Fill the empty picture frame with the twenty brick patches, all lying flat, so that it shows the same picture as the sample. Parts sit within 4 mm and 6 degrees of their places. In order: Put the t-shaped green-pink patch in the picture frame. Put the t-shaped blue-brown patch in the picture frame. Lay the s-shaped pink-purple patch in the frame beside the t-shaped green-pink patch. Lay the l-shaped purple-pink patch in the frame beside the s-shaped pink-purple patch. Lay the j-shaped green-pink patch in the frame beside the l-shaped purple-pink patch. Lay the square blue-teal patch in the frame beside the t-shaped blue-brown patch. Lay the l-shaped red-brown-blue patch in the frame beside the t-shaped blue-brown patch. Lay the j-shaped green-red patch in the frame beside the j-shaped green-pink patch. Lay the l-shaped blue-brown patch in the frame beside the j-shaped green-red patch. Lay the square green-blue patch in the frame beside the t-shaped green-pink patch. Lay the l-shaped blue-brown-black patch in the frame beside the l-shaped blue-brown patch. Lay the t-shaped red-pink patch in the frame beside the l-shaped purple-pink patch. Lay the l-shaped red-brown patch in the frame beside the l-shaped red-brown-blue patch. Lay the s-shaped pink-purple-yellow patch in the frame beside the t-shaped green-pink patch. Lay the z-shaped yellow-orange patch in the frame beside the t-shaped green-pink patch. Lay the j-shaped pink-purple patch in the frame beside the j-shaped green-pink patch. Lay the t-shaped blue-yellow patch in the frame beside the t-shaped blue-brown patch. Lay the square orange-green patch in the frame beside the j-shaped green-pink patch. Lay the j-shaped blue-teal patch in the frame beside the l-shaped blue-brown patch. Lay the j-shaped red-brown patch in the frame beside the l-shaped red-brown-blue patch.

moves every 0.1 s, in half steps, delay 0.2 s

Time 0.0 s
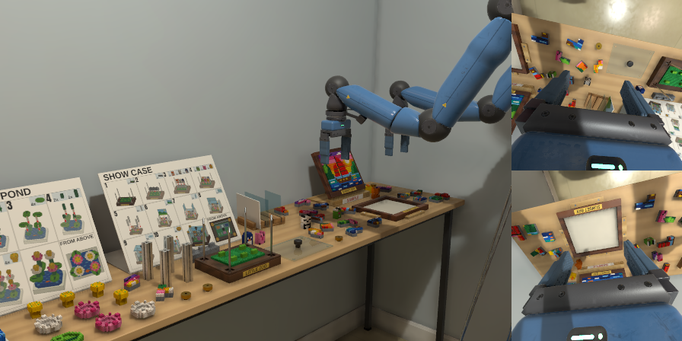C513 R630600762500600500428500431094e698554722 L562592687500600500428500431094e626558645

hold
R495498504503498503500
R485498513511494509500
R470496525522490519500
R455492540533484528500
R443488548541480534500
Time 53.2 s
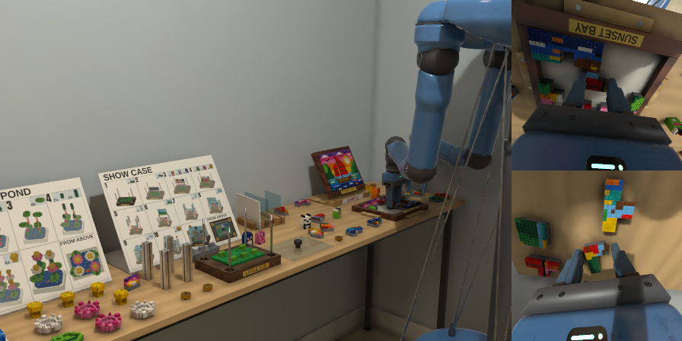C513 R669655825501600500411500545052e703601753 L631653769500600500429500430039e632599689

hold
R500500500500500500479 L500500500500502500534
hold
hold
hold
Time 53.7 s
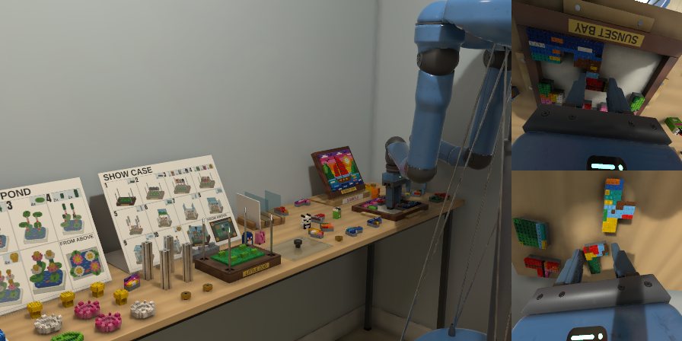C513 R669655825501600500411500545052e703601753 L631653769500600500428500430045e632599689

hold
hold
R500496500 L500498500
R500490500 L500492500
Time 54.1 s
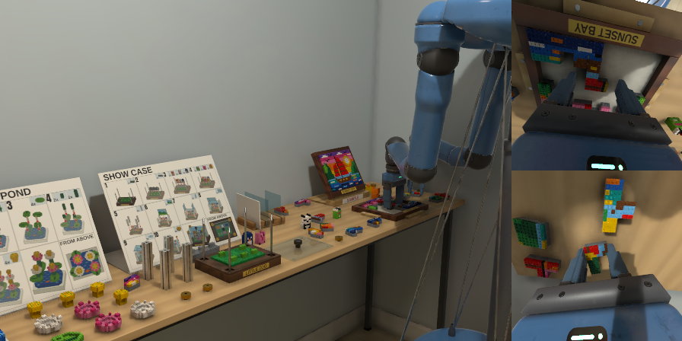C513 R669655825501600500411500545039e703601753 L631653769500600500428500430073e632599689

R500478500500500500490 L498484499
R499458498 L493474490
R496442493500492500500 L484468473500502500500
R486442479500474500500 L467470451500506500500
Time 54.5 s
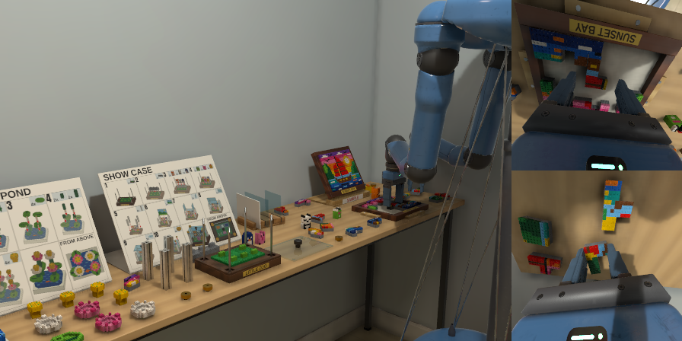C513 R669651825501600500411500545039e703601753 L631650768500600500428500430073e632599689

R474452460498454501500 L451476431500508500500
R459472439498428501500 L443480419500508500500
R447490426500410500500 L439486412498510501500
R443500419500402500500 L438492410499510502500
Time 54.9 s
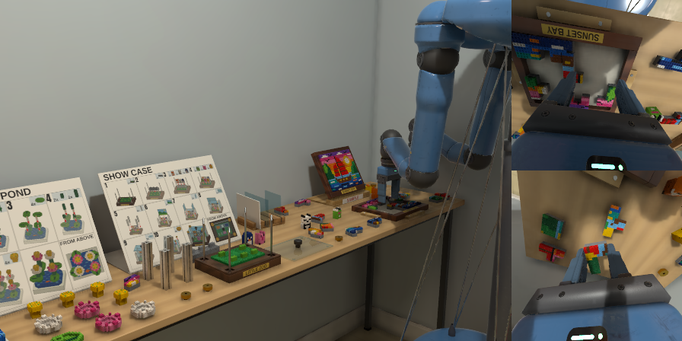C513 R664640818500600500402500520039e703601752 L622644756500600500425501434073e631601680

R444502416498400499500 L439496412501510502500
R442502417498400501500 L439500412500510500500
R442502417498400501500 L436502410498510501500
R443504419498400501500 L436500410499510502500
